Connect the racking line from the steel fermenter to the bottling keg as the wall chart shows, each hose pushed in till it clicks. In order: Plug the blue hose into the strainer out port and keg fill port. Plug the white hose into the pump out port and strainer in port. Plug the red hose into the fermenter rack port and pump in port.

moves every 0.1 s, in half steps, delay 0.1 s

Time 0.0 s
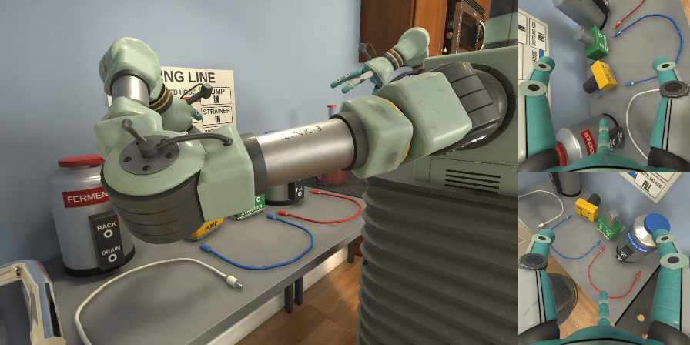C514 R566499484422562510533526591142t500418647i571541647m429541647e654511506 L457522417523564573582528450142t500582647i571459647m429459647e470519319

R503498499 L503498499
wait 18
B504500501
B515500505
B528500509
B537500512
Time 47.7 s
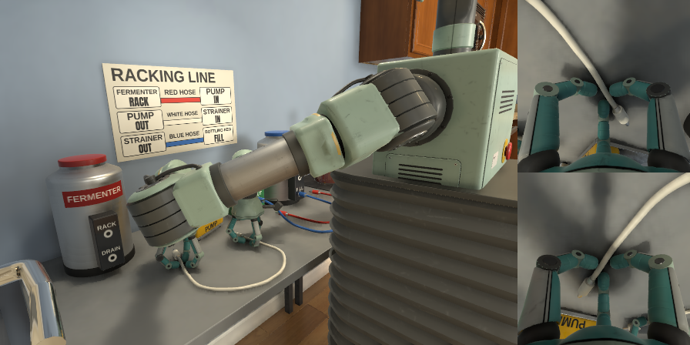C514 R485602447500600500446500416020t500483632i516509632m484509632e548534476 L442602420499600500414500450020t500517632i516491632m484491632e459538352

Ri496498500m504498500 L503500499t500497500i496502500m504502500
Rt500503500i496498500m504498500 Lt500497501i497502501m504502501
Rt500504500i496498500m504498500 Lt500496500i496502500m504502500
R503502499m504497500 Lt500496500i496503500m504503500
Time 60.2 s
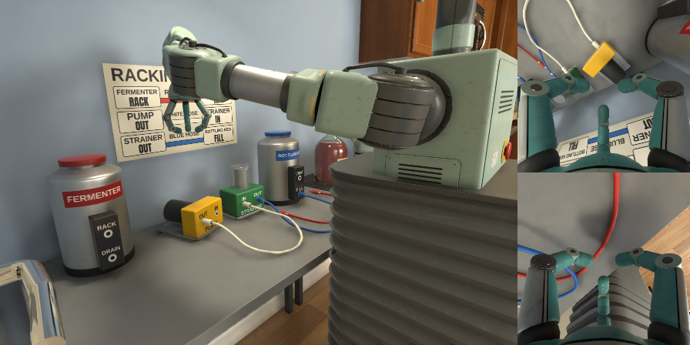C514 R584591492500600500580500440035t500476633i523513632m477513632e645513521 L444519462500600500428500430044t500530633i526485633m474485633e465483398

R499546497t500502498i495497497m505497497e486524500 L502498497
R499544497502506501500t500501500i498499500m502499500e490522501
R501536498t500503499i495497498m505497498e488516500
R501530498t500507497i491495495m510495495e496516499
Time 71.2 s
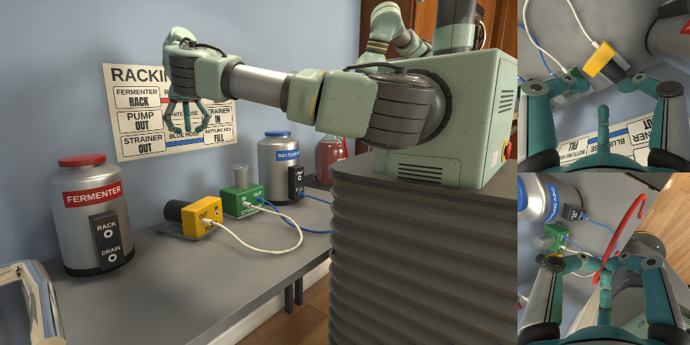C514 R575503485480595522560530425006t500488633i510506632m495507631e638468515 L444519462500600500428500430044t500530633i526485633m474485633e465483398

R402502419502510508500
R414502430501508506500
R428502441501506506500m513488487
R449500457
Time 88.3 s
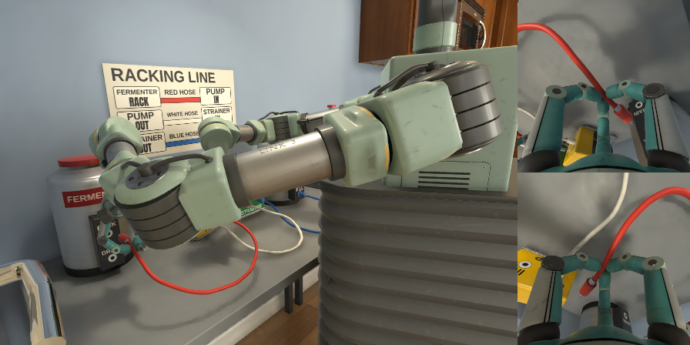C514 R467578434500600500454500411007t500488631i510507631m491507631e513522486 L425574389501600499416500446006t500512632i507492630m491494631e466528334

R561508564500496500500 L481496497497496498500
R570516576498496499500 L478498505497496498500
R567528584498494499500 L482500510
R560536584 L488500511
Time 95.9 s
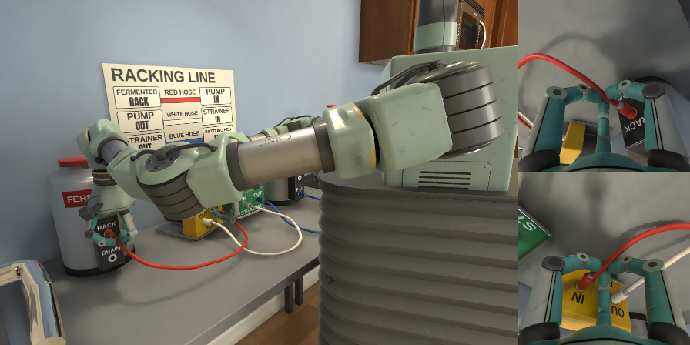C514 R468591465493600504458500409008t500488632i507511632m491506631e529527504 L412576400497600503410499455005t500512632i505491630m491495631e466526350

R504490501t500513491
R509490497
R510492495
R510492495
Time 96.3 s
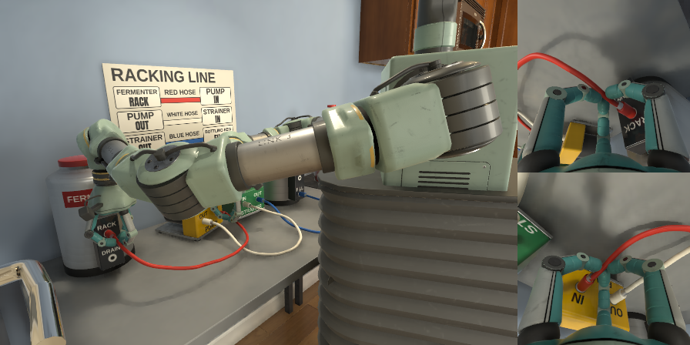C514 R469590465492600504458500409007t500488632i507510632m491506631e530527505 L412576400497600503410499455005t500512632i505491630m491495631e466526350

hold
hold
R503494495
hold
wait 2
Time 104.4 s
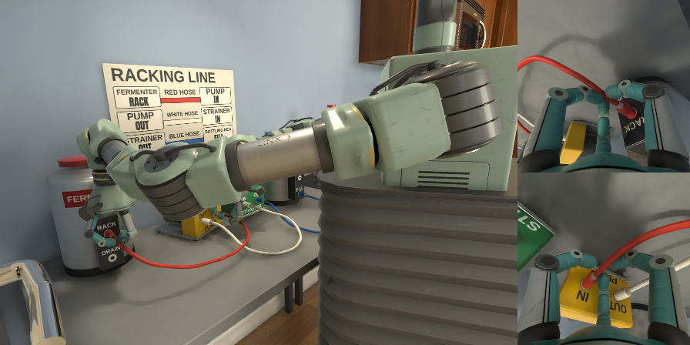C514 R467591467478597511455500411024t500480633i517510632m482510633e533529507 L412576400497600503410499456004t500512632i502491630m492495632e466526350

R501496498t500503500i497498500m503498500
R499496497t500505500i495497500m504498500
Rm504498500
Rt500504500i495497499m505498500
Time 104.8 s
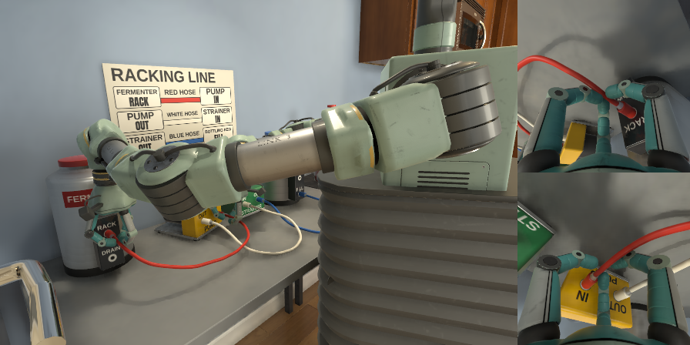C514 R467591467478597511455500411018t500483633i515509633m485509633e533530507 L412576400497600503410499456004t500512632i502491630m492495632e466526350

Rt500504500i495497499m505498500
Rt500504500i495497499m504497500
Rt500504500i495497499m504497500
Rt500500499i499499499m505497500
R501496498
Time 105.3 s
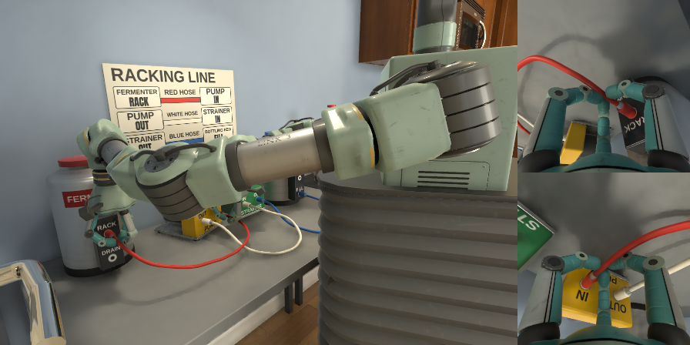C514 R467591467478597511455500411011t500486634i512508634m489507634e533529507 L412576400497600503410499456004t500512632i502491630m492495632e466526350

R503494499t500504497i494496495m505497496
R503490499t500510495i488492491m510494491
R503488502t500514491i482489485m515491485
Rt500514491i482489485m517490484
hold
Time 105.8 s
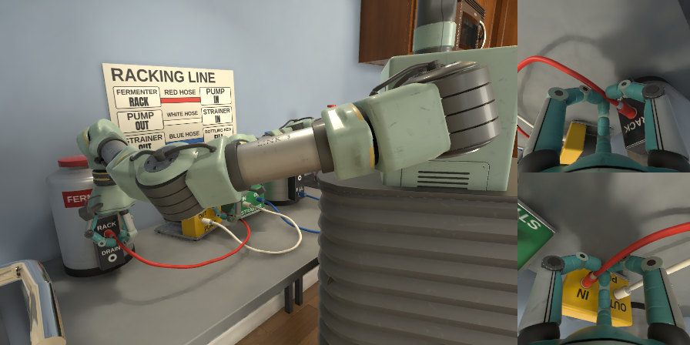C514 R467591467478597511455500411006t500488632i508506631m492506633e533529507 L412576400497600503410499456004t500512632i502491630m492495632e466526350

Ri486490488m515490486
hold
hold
R498494499
R496494499
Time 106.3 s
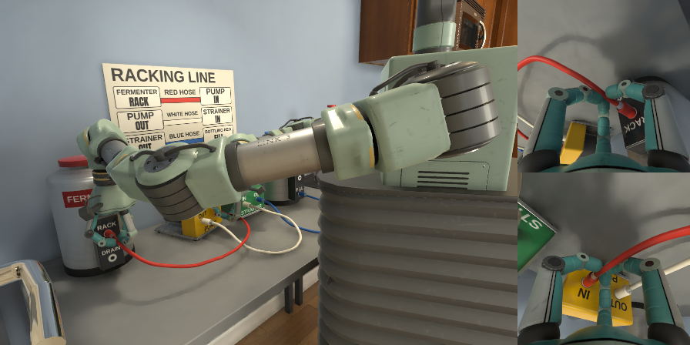C514 R467590467478597511455500411003t500489631i506506630m494506631e533529508 L412576400497600503410499456004t500512632i502491630m492495632e466526350

R491494503
R487492506
R486492507
R486492507
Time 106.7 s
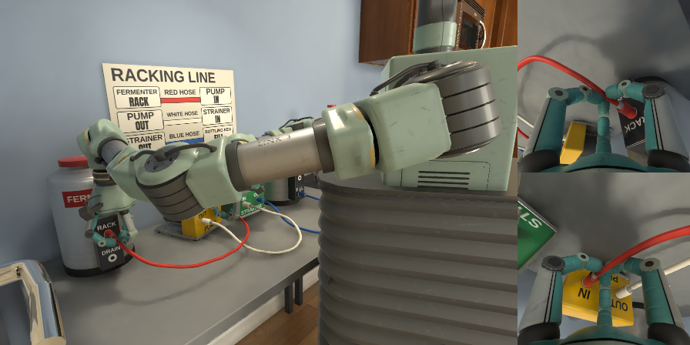C514 R467591468478597511455500411003t500489631i506507630m494506631e533529507 L412576400497600503410499456004t500512632i502491630m492495632e466526350

hold
R487492506
hold
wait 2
R488494507
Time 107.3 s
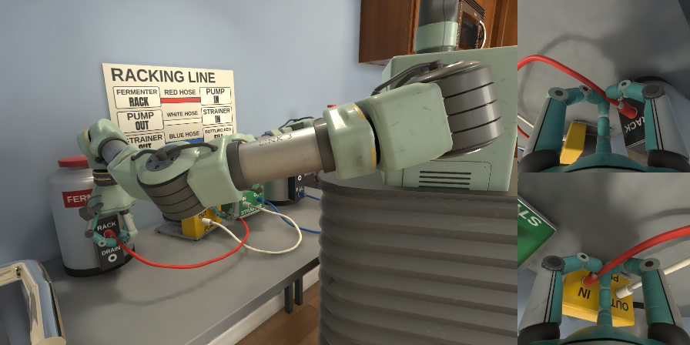C514 R466591468478597511455500411003t500489630i505507630m494506631e533529507 L412576400497600503410499456004t500512632i502492630m492495632e466526350

R486494507
R485494509
R485494509
hold
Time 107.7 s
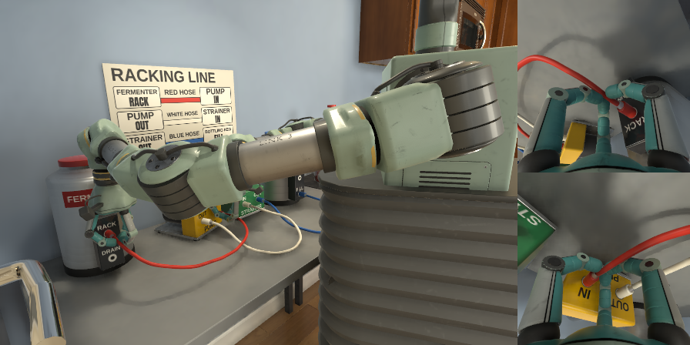C514 R466591468478597511455500411003t500489630i505507630m494506631e532529507 L412576400497600503410499456004t500512632i502492630m492495632e466526350

hold
R492494505
R496494502
R503494499
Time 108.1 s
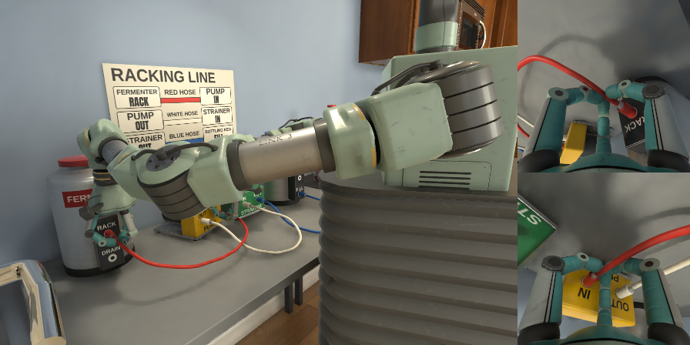C514 R465591468478597511455500411003t500489630i505507630m494506631e532529507 L412576400497600503410499456004t500512632i502491630m492495631e466526350

R508494495
R510494495
R510494495
R509496494
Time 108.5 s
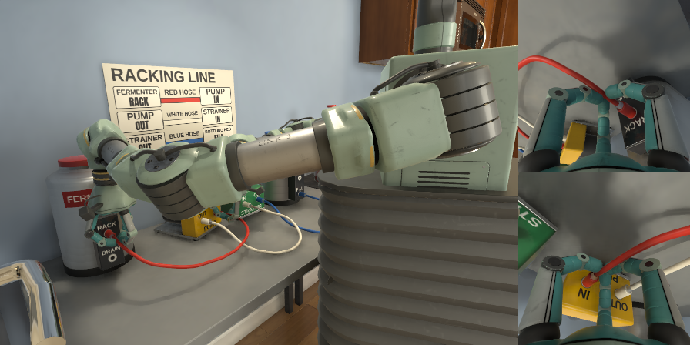C514 R466591468477597511455500411003t500489631i505507630m494506631e533529507 L412576400497600503410499456004t500512632i502491630m492495631e466526350

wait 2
Ri488490489m513490488 Li491511490
Rt500504496i495494494m505494493 Lt500494494i498507494m508505492
Rt500490502i510503501m490503500 Lt500509501i512499501m493496499
Rt500481503i521509502m480509502 Lt500519500i522493503m482490501
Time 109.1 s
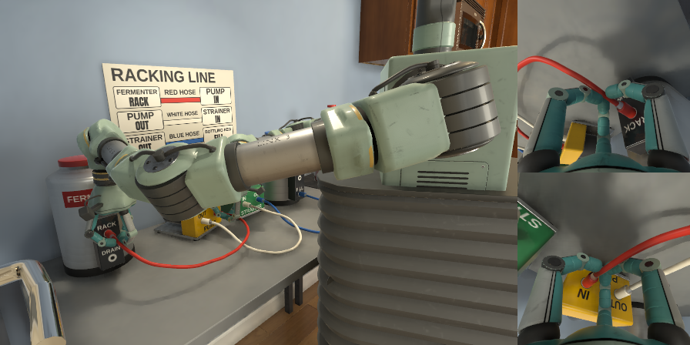C514 R467591468478597511455500411003t500488631i505507630m494506631e533529507 L412576400497600503410499456004t500512632i502491630m492495631e465526350

Rt500480503i523510502m477510502 Lt500520501i524492504m480489502
Rt500486502i521510502 Li524491503
Rt500495501i509504501m493504501 Lt500505500i515495501m493496501
Ri502501500 Li505499500
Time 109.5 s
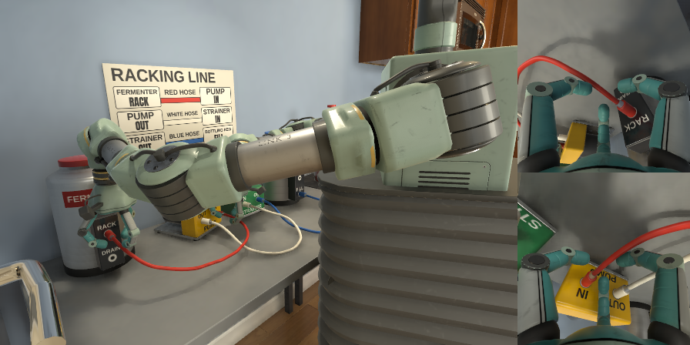C514 R467590467478597511455500411045t500468634i526515632m474515632e533529507 L412575400497600503410498456044t500532633i524485632m474485632e466526350

Rt500501499i498499500 Lt500499500i498501500
hold
hold
hold
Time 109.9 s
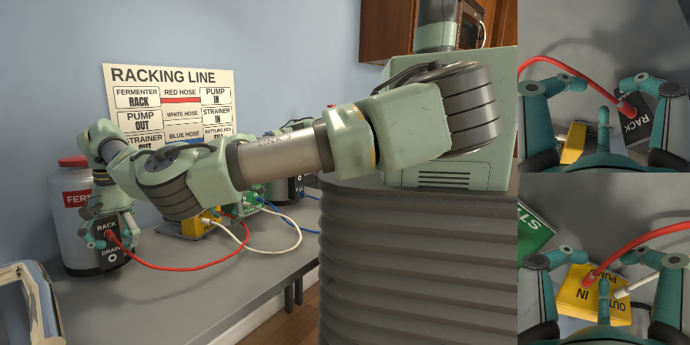C514 R467591467478597511455500411049t500468633i528516632m472516633e533529507 L412575400497600503410499456049t500532633i529483633m472484633e466526350

R503496499
R503492499 L504494498
R504486498 L504488498
R509474497 L507474493
R517460492 L510462488
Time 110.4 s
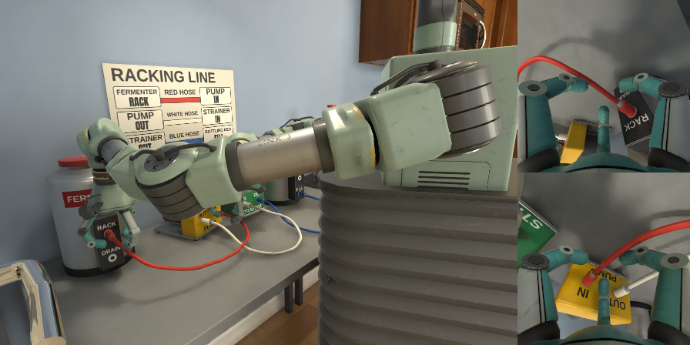C514 R467589467478597511455500411048t500468633i528516632m472516633e533529508 L412575400497600503410499456048t500532633i528484633m472484633e465526350

R527440489 L519446482501498503500
R539424485501500503500 L528432480501496506500
R551412483501500506500 L540420483505494510500
R560402482500500507500 L553412489507490514500
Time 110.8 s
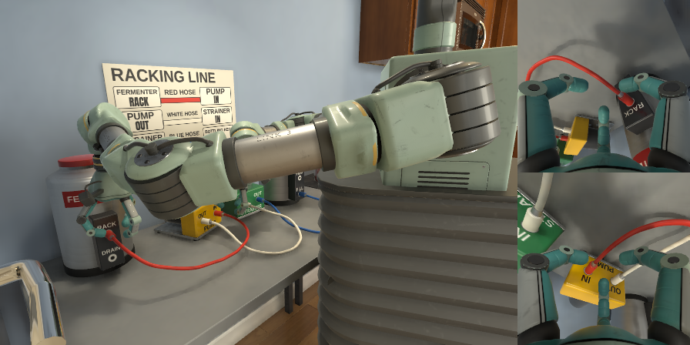C514 R472580465477597511455499411048t500468633i528516632m472516633e534524510 L415566398494600504411497454048t500532633i528484633m472484633e464523345

R568398484502500508500 L567410500509486520500
R570396484502498508500 L574410510511484524500
R565406488502498508500 L573418517511484524500
R557418489502498508500 L563430517510484521500e498468482
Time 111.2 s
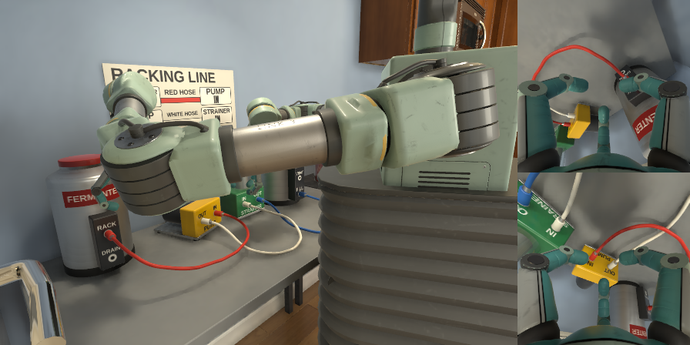C514 R483563463472595512456498410048t500468633i528516632m472516633e537515514 L425551398481598508416488447048t500532633i528484633m472484633e463517333

R543438492501500506500 L548448515506488516500e498474496
R529456495499500504500 L532464509505492510500
R517474497 L519480503503496507500
L510490499
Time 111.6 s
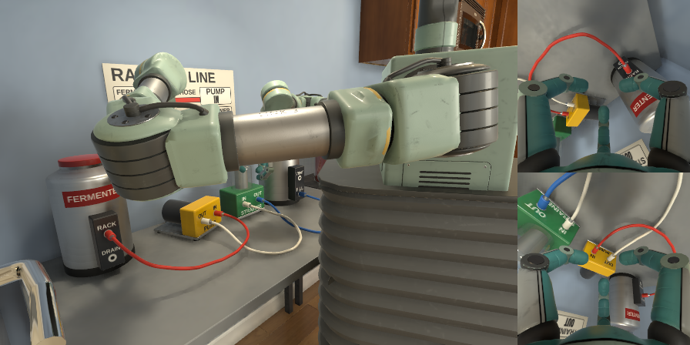C514 R490553462468594512456496410048t500468633i528516632m472516633e539507516 L433543400471595511421483441048t500532633i528484633m472484633e463512330

hold
L503496499
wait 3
R501498498
R499498497
hold
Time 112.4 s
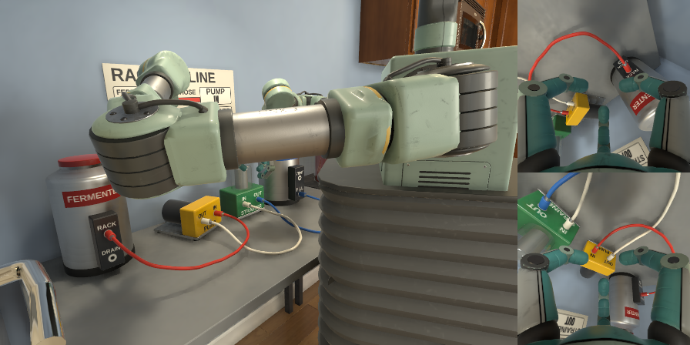C514 R490552461468594511456496410048t500468633i528516632m472516633e540507517 L433542400471595511421482441048t500532633i528484633m472484633e463511329

hold
hold
hold
hold
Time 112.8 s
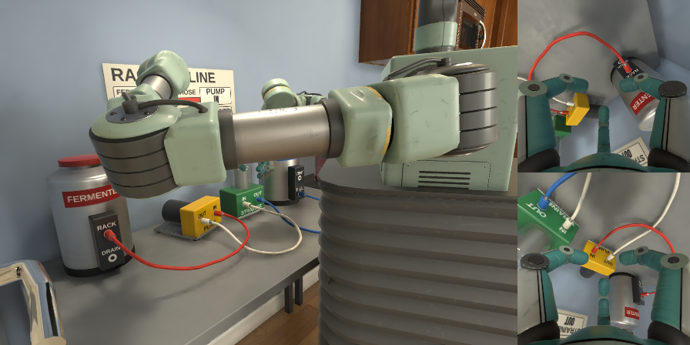C514 R490552461468594511456496410048t500468633i528516632m472516633e540507516 L433542400471595511421483441048t500532633i528484633m472484633e463511329

hold
hold
hold
hold
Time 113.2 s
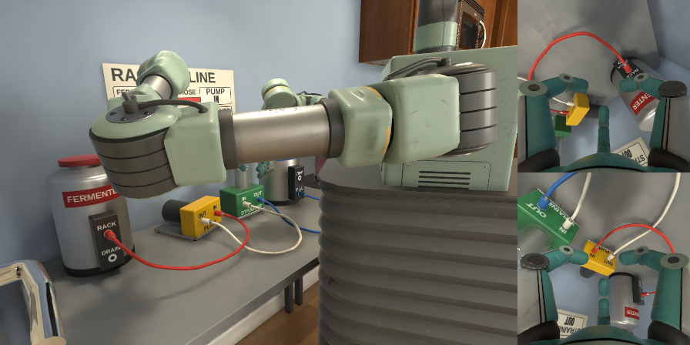C514 R490552461468594511456496410048t500468633i528516632m472516633e540507516 L433542400471595511421482441048t500532633i528484633m472484633e463511329

done
